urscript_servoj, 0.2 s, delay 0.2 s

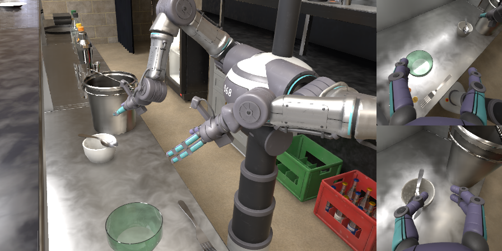R joints 135 0 16 115 -95 -62 -128, 368 -239 1019, 40 -71 -58, -80 -58 17, 32, tips 0 -22 96, 8 21 97, -8 21 97. L joints 157 72 30 136 100 31 -79, 315 147 1102, 51 -59 -62, -72 -69 6, 83, tips 0 50 96, 8 -49 97, -8 -49 97. Torso joints 380. Camera 522 643 1421, -35 -81 -46, -92 39 1
servoj([2.3511, -0.0058, 0.2872, 2.0102, -1.6609, -1.0817, -2.2364]) # right
rq_move(157) # right
set_thumb([0.000, -0.022, 0.096]) # right
set_index([0.008, 0.021, 0.097]) # right
set_middle([-0.008, 0.021, 0.097]) # right
servoj([2.7361, 1.2637, 0.5297, 2.3721, 1.7417, 0.5453, -1.3705]) # left
rq_move(0) # left
set_thumb([0.000, 0.050, 0.096]) # left
set_index([0.008, -0.049, 0.097]) # left
set_middle([-0.008, -0.049, 0.097]) # left
set_torso([0.380])

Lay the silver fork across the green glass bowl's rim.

servoj([2.3496, -0.0060, 0.2869, 2.0097, -1.6618, -1.0815, -2.2352]) # right
set_thumb([0.000, -0.022, 0.095]) # right
set_index([0.008, 0.021, 0.096]) # right
servoj([2.6699, 1.0748, 0.2685, 2.2770, 1.3139, 0.1094, -1.2917]) # left
